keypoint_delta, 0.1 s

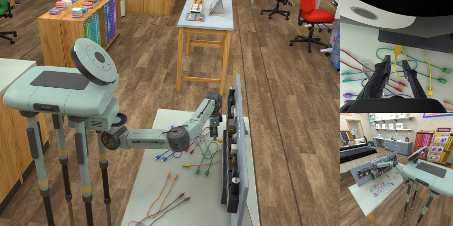R 294 1159 1685, 13 99 1, 3 0 -100, 29. Base. Camera 1259, 2 52 86, 100 -3 0

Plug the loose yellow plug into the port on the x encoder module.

R478490483476500507513500516 B500500500
